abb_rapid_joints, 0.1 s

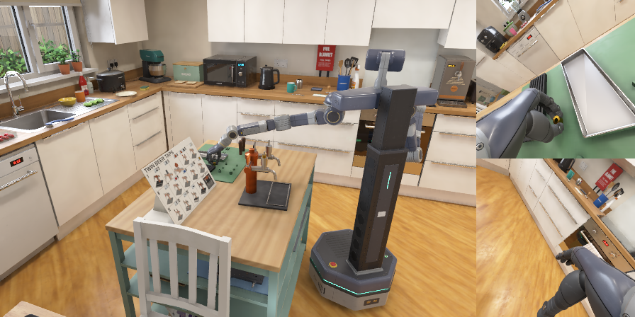R joints 95 24 -43 122 46 -105 -24, 330 -404 112, 0 0 -100, 100 0 0, 96, tips 15 -12 123, 21 106 124, 4 106 125, -13 107 122, -28 104 102. L joints 56 74 79 26 -64 -44 -14, 333 835 23, 0 -1 -100, -31 -95 0, 9, tips 15 -35 125, 24 -57 125, 7 -60 125, -10 -40 63, -21 -39 57. Torso joints 545. Base. Camera -1458 1060 877, 89 -18 -42, -21 -98 0
T_ROB_R: MoveAbsJ [95.1,24.1,-43.5,122.4,45.9,-105.1,-23.8], vmax, fine, tool0;
T_ROB_R: g_MoveTo 96.0;
T_ROB_R: Set_thumb [15.0,-12.0,123.1];
T_ROB_R: Set_index [21.1,105.6,124.2];
T_ROB_R: Set_middle [4.0,106.3,125.3];
T_ROB_R: Set_ring [-12.5,106.7,121.6];
T_ROB_R: Set_little [-28.1,104.4,102.2];
T_ROB_L: MoveAbsJ [55.9,73.7,78.8,25.9,-64.1,-44.1,-14.1], vmax, fine, tool0;
T_ROB_L: g_MoveTo 9.3;
T_ROB_L: Set_thumb [14.7,-34.6,124.7];
T_ROB_L: Set_index [23.9,-57.3,125.4];
T_ROB_L: Set_middle [6.6,-60.4,125.4];
T_ROB_L: Set_ring [-9.7,-40.1,63.3];
T_ROB_L: Set_little [-21.0,-38.8,57.1];
Set_torso [545.1];
Set_base [0.0,0.0,0.0];

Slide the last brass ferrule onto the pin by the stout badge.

T_ROB_L: MoveAbsJ [55.9,73.6,78.8,25.8,-64.1,-44.0,-14.1], vmax, fine, tool0;
T_ROB_L: g_MoveTo 0.0;
T_ROB_L: Set_thumb [16.1,-47.3,120.8];
T_ROB_L: Set_index [22.7,-52.0,123.6];
T_ROB_L: Set_middle [5.9,-53.8,122.5];
T_ROB_L: Set_ring [-9.7,-40.1,60.3];
T_ROB_L: Set_little [-20.3,-39.0,55.9];
Set_base [0.2,0.0,0.0];
